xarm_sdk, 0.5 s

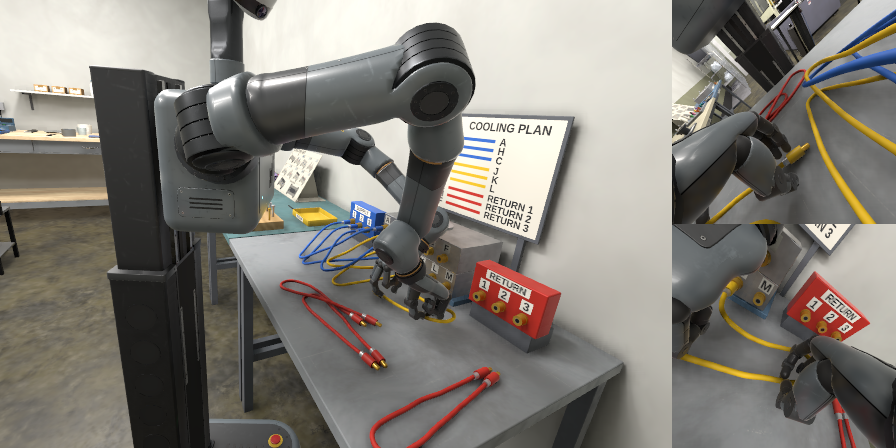R 493 -64 857, 0 0 -100, 98 18 0, 0, tips 18 43 107, 25 60 109, 6 45 63, -14 43 56. L 438 83 852, -2 -3 -100, 95 30 -2, 31, tips 17 -23 123, 26 -71 125, 6 -71 125, -13 -40 66. Base. Camera 225 -708 1279, 7 95 -30, 100 -5 8
right.set_servo_cartesian([493.4, -63.6, 856.5, 179.9, 0.2, 100.7])
right.set_gripper_position(0)
right.move_thumb(18.2, 42.5, 106.8)
right.move_index(25.1, 59.6, 109.0)
right.move_middle(5.6, 45.1, 63.1)
right.move_ring(-13.6, 42.9, 56.2)
left.set_servo_cartesian([437.8, 83.2, 851.8, -178.6, 1.1, 107.4])
left.set_gripper_position(276)
left.move_thumb(16.9, -23.0, 123.4)
left.move_index(25.7, -70.5, 124.7)
left.move_middle(5.6, -70.8, 124.5)
left.move_ring(-13.1, -40.3, 66.5)
base.move(0.0, 0.0, 0.0)

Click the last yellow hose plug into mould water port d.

right.set_servo_cartesian([497.4, -62.9, 854.6, 180.2, 0.1, 100.6])
right.move_thumb(21.2, 59.7, 95.3)
right.move_index(24.1, 41.9, 97.3)
right.move_middle(5.6, 44.9, 63.7)
right.move_ring(-13.4, 42.5, 56.4)
left.set_servo_cartesian([436.8, 81.9, 860.2, -178.3, 1.0, 107.4])
left.set_gripper_position(279)
left.move_thumb(17.1, -23.2, 123.4)
left.move_index(25.2, -70.2, 124.8)
left.move_middle(5.6, -71.0, 124.6)
left.move_ring(-13.3, -40.4, 66.1)
base.move(0.7, 0.0, -0.1)
